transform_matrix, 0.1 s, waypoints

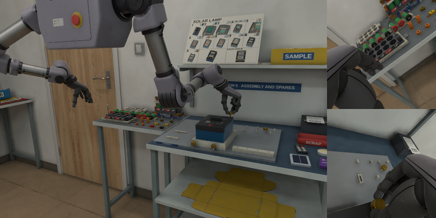R 525 -391 144, -1 0 -100, 72 -70 0, 14, tips 14 31 124, 22 59 125, 5 60 125, -12 43 56, -28 40 50. L 275 360 178, 0 0 -100, -100 0 0, 96, tips 15 12 123, 26 -105 124, 5 -106 125, -16 -106 122, -40 -102 103. Base. Camera -676 -678 451, 85 47 -23, 48 -88 -3
right matrix: 0.699 0.715 -0.007 0.525 0.715 -0.699 0.000 -0.391 -0.005 -0.005 -1.000 0.144; gripper: 0.014; thumb: 0.014 0.031 0.124; index: 0.022 0.059 0.125; middle: 0.005 0.060 0.125; ring: -0.012 0.043 0.056; little: -0.028 0.040 0.050
left matrix: 0.000 -1.000 0.000 0.275 -1.000 0.000 0.001 0.360 -0.001 0.000 -1.000 0.178; gripper: 0.096; thumb: 0.015 0.012 0.123; index: 0.026 -0.105 0.124; middle: 0.005 -0.106 0.125; ring: -0.016 -0.106 0.122; little: -0.040 -0.102 0.103
base: 0.000 0.000 0.000

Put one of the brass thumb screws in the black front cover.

right matrix: 0.700 0.715 -0.003 0.524 0.715 -0.700 -0.001 -0.392 -0.003 -0.002 -1.000 0.144; gripper: 0.000; thumb: 0.016 0.042 0.121; index: 0.021 0.051 0.122; middle: 0.005 0.055 0.122; ring: -0.012 0.042 0.056; little: -0.027 0.040 0.051
left matrix: 0.000 -1.000 0.000 0.274 -1.000 0.000 0.000 0.360 0.000 0.000 -1.000 0.178
